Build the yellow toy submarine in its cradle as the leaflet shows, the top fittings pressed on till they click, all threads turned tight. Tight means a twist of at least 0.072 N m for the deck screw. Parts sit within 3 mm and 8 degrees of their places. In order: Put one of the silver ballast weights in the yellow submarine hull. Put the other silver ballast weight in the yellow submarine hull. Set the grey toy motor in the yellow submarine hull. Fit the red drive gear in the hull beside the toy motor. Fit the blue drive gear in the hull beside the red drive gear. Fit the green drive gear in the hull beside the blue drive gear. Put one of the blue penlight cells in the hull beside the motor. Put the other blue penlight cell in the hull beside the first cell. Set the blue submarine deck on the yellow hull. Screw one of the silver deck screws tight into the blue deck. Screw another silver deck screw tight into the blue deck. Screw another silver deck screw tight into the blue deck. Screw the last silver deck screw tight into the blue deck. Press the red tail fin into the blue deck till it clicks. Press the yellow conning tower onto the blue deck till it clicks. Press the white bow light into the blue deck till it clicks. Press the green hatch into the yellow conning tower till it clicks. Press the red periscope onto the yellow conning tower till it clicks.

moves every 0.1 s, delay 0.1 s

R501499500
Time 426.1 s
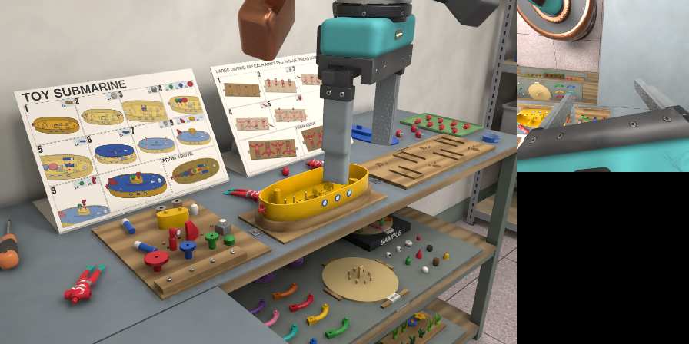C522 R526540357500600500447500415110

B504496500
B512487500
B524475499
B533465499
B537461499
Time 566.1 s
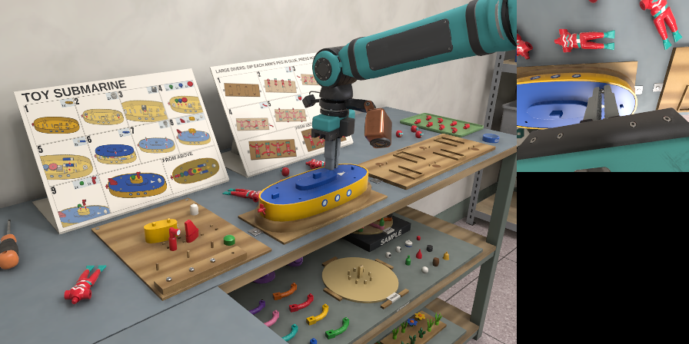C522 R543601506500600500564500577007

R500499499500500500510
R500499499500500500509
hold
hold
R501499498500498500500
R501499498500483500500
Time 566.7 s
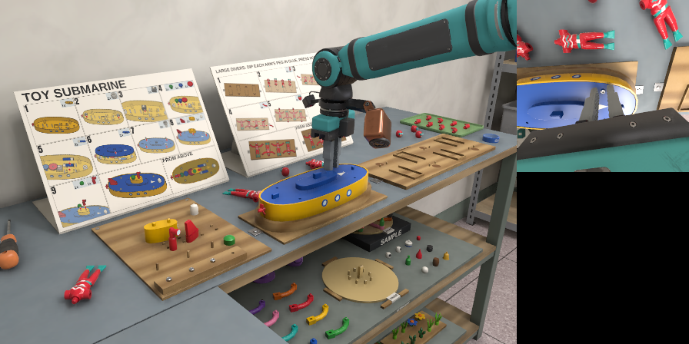C522 R542601506500600500564500577016

R500499499500466500500
R500498499500449500500
R499498500500439500500
R498498500500434501500
R499499499501433501500
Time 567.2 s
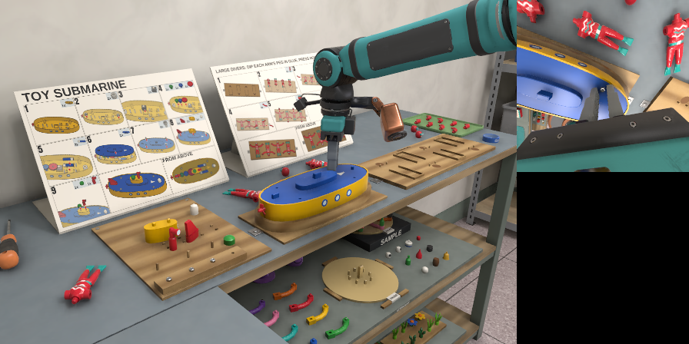C522 R543601506500600499516500599016

R501498499501433501500
R501499499501433500500
R501499499500433500500
R500499499500433500500
R500498499500437500500
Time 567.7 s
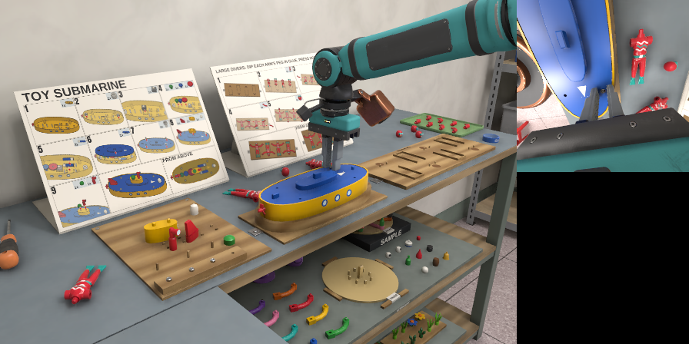C522 R543601506500600500423500564016

R500498499501443500500
R500499499501459501500
R501499499501478501500
R501499499
hold
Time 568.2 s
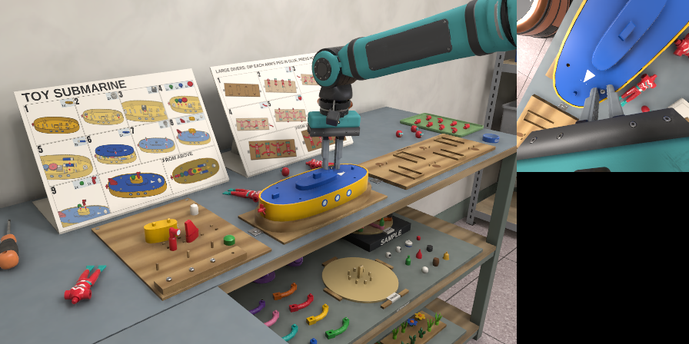C522 R542601506500600500400500492016

hold
R500498499500500500484
hold
hold
hold
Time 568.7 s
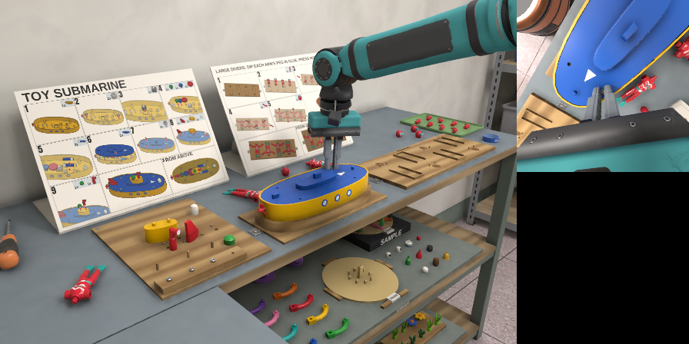C522 R542601506500600500400500491008

R500498499500504500500
R500498499500519500500
R500498499500536500500
R501498499500552500500
R501499499500561500500
R501499499500565500500
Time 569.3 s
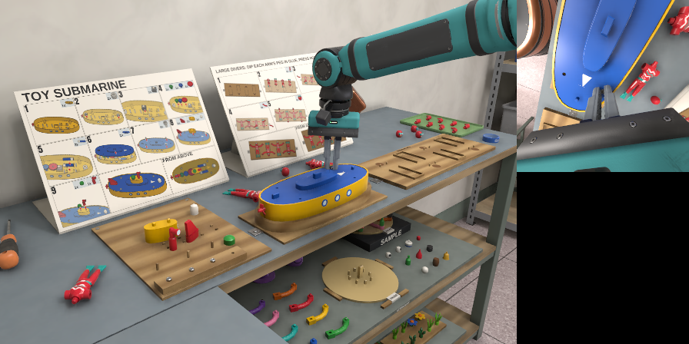C522 R542601506500600500404500528008

R500498499500567500500
R500499499500567500500
R500499499500567500500
R500499499500566500500
R500498499500566500500
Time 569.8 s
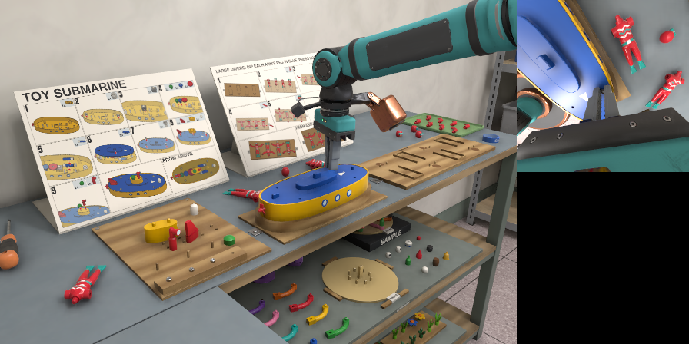C522 R543601506500600500474500597008

R500498499500562500500
R501498499500557500500
R501499498499540501500
R501499498499521501500
hold
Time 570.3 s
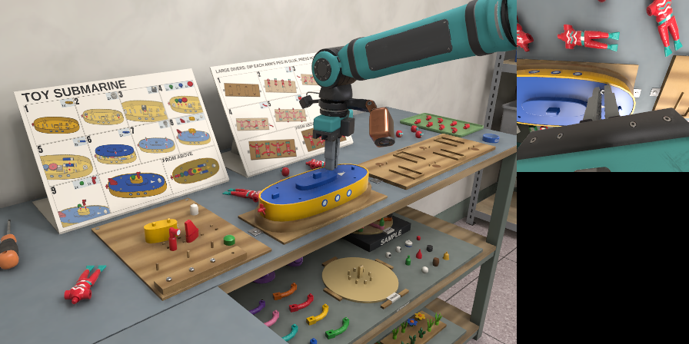C522 R542601506500600500560499580008

R500498499500501500500
hold
R500498499500500500510
R500498499500500500508
hold
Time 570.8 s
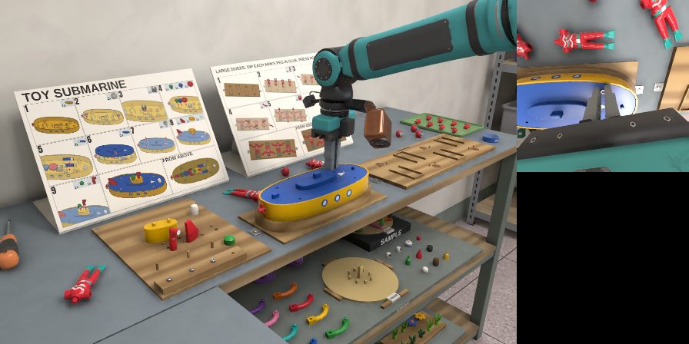C522 R542601506500600500564500577015

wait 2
R501497499
R501494499
R501488499
R500482498
R495478492500496500500
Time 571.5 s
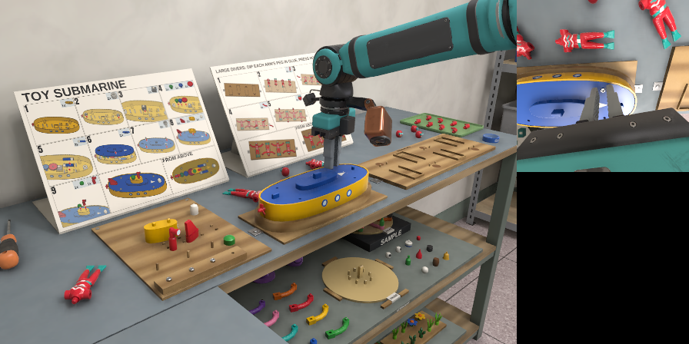C522 R543600506500600500564500577015

R488477484500490500500
R479481472500479500500
R472487463501468500500
R469493457500459500500
R468497457500455500500
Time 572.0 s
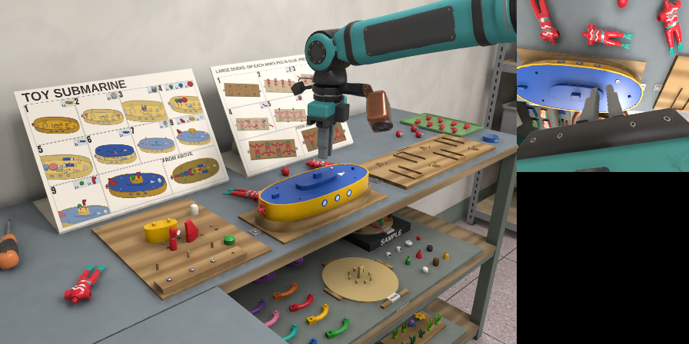C522 R536591498500600500546500589015

R470499460500455500500
R471501462500455500500
R473501463500456500500
R473502464500456501500
R474502465500456501500
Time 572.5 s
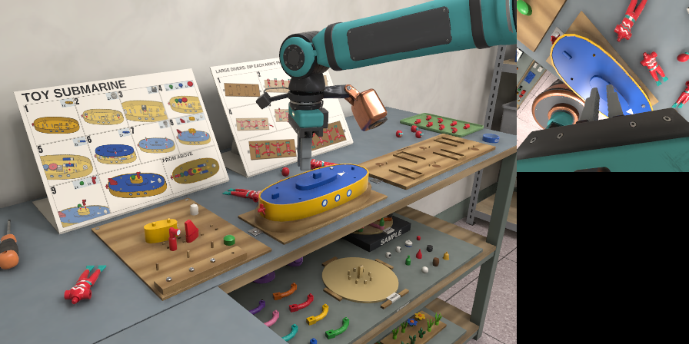C522 R523591480501600500478500598015

R475503466499455501500
R475503466500455500500
R475503466500455500500
R474503466500456500500
R474504466500456500500
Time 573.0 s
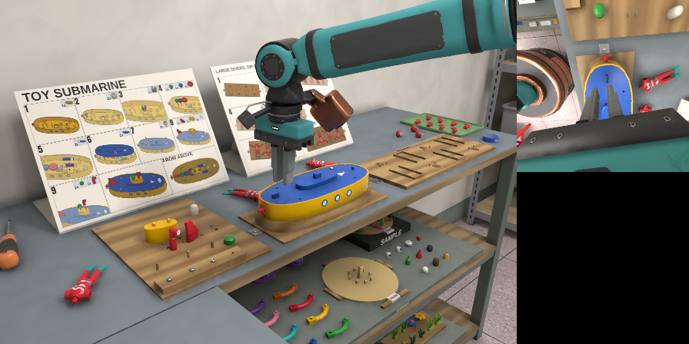C522 R511593464500600500420500560015

R474504466500456500500
R474504465500455501500
R474504464499455501500
R473505463499456501500
R471506462499456500500
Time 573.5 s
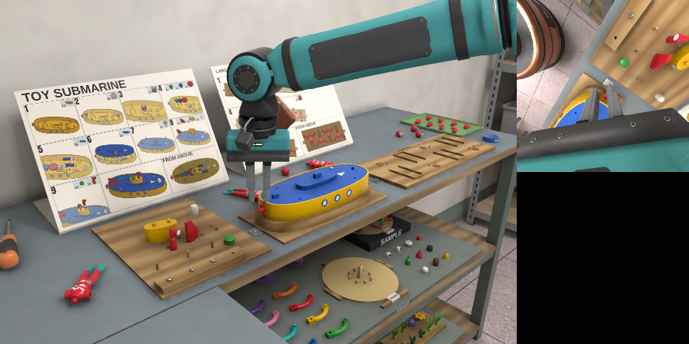C522 R500595449500600501400500495015

R470507460500456500500
R469509459500458501500
R470509459499463501500
R475509467499474501500
R482508476
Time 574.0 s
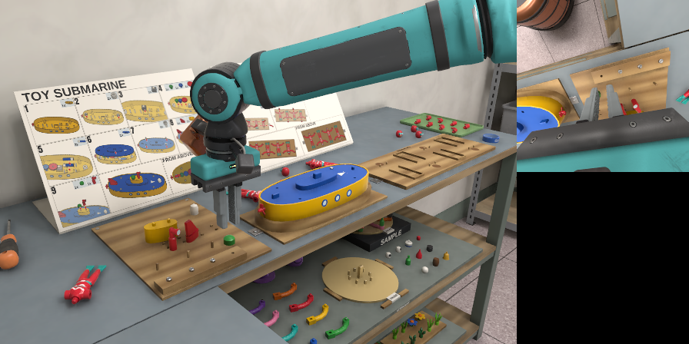C522 R486599431500600501425501434015

R491506486500496501500
R496505493
R499503498
hold
R501499500
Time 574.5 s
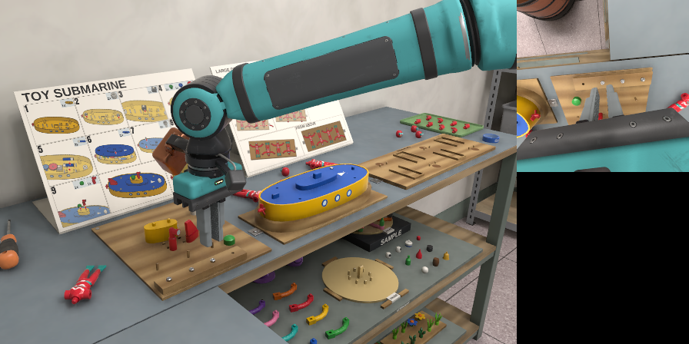C522 R481603424500600501433500426015

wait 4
R502499501
R502499502
hold
hold
hold
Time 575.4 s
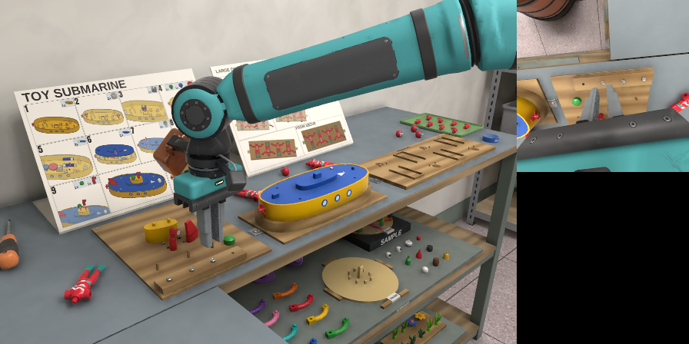C522 R481603424500600500433500426015

R501508500500500500504
R501517500
R501522500
R501519500
R502513500
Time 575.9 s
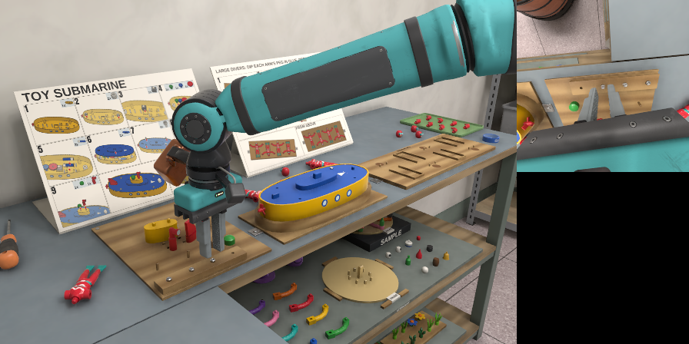C522 R481609424500600500433500426019

R501508500
hold
hold
hold
R501499500500500500481
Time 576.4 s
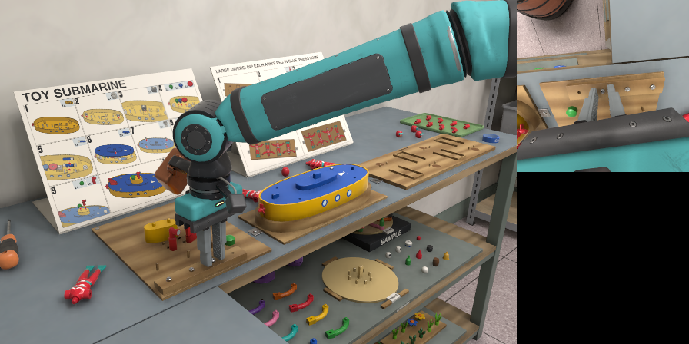C522 R481612424500600500433500426019

hold
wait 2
R501498500
R501496500
R501492500
R502486500
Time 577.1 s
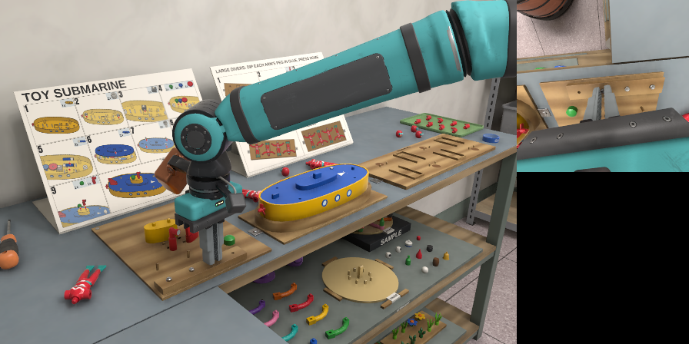C522 R481611424500600500433500426008

R502480501500498500500
R506475506500490500500
R511474511500479500500
R518478516500467500500
R521482519500460500500
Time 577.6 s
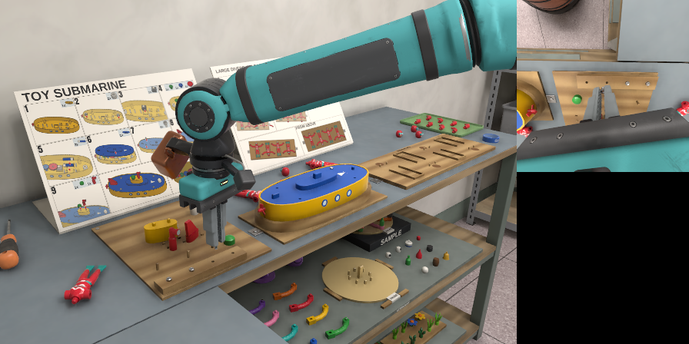C522 R483603427500600500446500416008

R522487520500456500500
R521489520500455500500
R521492519500454500500
R520492519500454500500
R520492519500454500500
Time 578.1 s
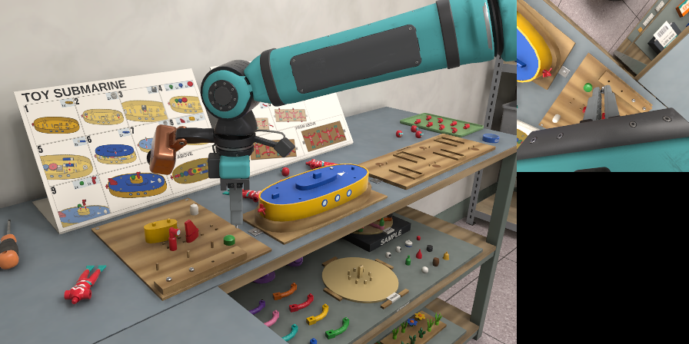C522 R492598435500600500511500401008

R519493518500454500500
R519494518500454499500
R519494517500454499500
R519494518500454499500
R519494518500454500500
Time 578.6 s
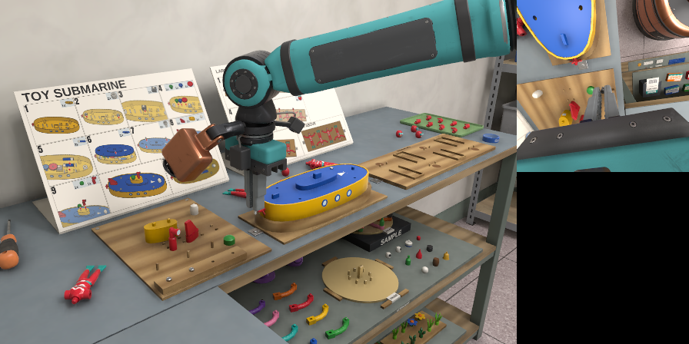C522 R500595444500600500574500433008

R519495518500454500500
R520495518500454500500
R520495518500454499500
R521495519500454499500
R521496519500454499500
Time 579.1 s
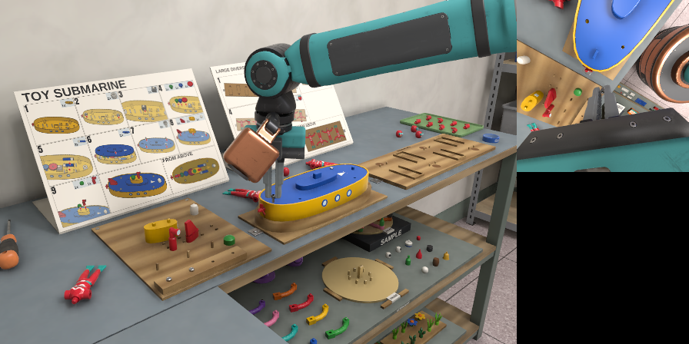C522 R508593452500600500600500498008

R522497521500454500500
R523498522500454500500
R524500523500456500500
R522503520501466499500
R517505515501477500500
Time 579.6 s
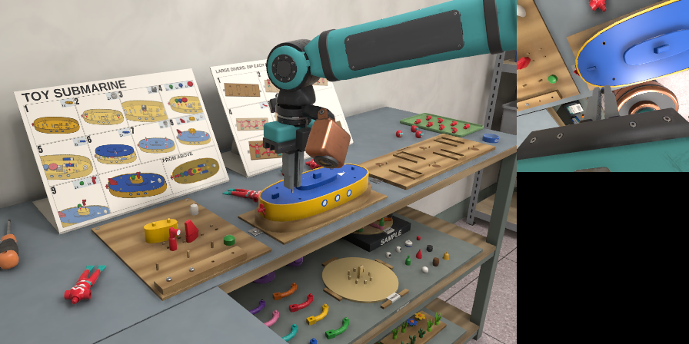C522 R518593462499600499577501564008

R511505509501489500500
R506505504
hold
R501501500
hold
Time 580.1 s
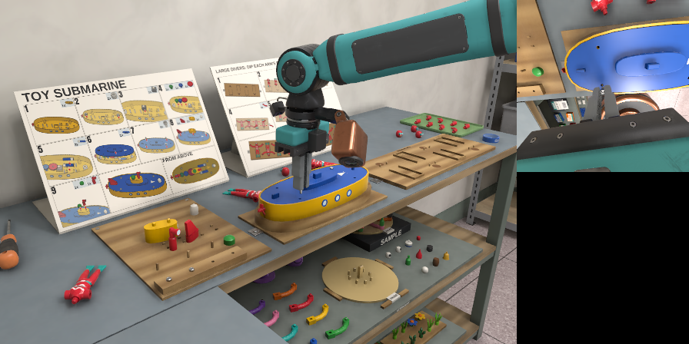C522 R522595465500600500567500574008

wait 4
R500499499
hold
hold
hold
R501502499
R501505499
R501507499
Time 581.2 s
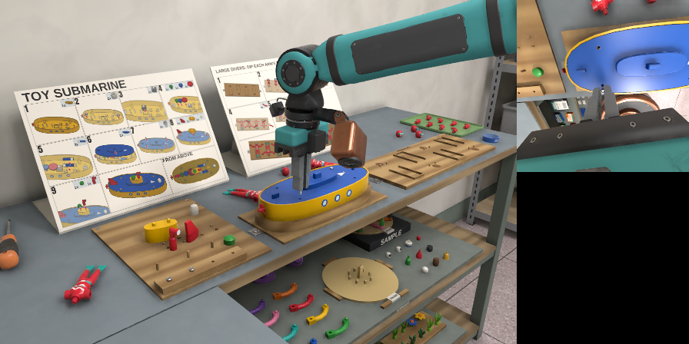C522 R521596465500600500567500574008

R501506500
R500503500
R499501500
R499500499
R500500498
